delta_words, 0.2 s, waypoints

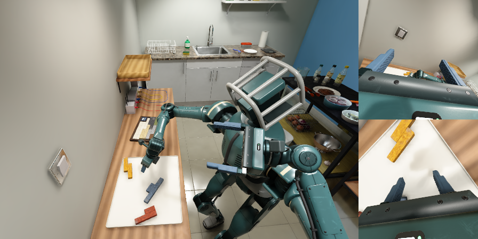R -179 808 648, -33 93 15, 40 -1 92, 69. L 99 343 347, -96 7 29, 24 -39 89, 110. Base. Camera 880, 0 60 80, 100 -1 0

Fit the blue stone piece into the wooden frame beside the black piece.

R right 14 near 52 cw 3 L right 0 B500500500
